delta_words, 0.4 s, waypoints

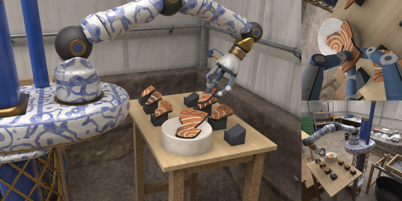R 217 373 1015, -56 80 -20, 75 60 29, 16, tips 0 -9 145, 16 11 146, -17 9 146. Base. Camera 529, 0 37 93, 100 1 0

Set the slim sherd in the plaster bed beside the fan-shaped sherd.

R down 44 near 68 tipnear 3 tipleft 6 close 15t500505498i499498500m501497499 B500500500
